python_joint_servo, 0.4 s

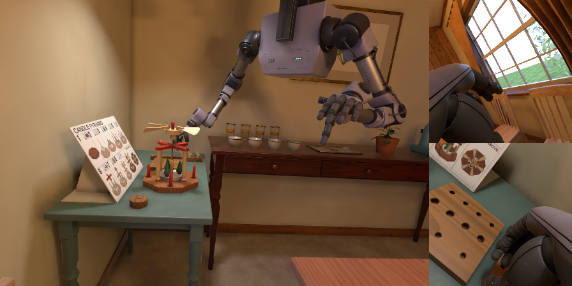R joints -51 47 93 -21 -19 93, 211 -541 85, 2 5 -100, 86 -51 -1, 20, tips 15 29 124, 22 64 126, 5 64 125, -11 40 66, -27 38 59. L joints -36 22 134 -29 -33 60, 388 333 342, 61 -1 -79, -77 -26 -58, 96, tips 15 12 123, 26 -105 124, 5 -106 125, -16 -106 122, -40 -102 103. Torso joints 679. Base. Camera 988 574 406, -67 -71 -20, -74 67 7
right.servo_j([-0.885, 0.819, 1.619, -0.358, -0.334, 1.627])
right.gripper.move(0.020)
right.move_thumb(0.015, 0.029, 0.124)
right.move_index(0.022, 0.064, 0.126)
right.move_middle(0.005, 0.064, 0.125)
right.move_ring(-0.011, 0.040, 0.066)
right.move_little(-0.027, 0.038, 0.059)
left.servo_j([-0.626, 0.392, 2.338, -0.505, -0.568, 1.039])
left.gripper.move(0.096)
left.move_thumb(0.015, 0.012, 0.123)
left.move_index(0.026, -0.105, 0.124)
left.move_middle(0.005, -0.106, 0.125)
left.move_ring(-0.016, -0.106, 0.122)
left.move_little(-0.040, -0.102, 0.103)
torso.move(0.679)
base.move(0.000, 0.000, 0.000)

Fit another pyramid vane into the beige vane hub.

right.servo_j([-0.800, 0.718, 1.423, -0.474, -0.267, 1.752])
left.servo_j([-0.626, 0.394, 2.337, -0.507, -0.568, 1.042])
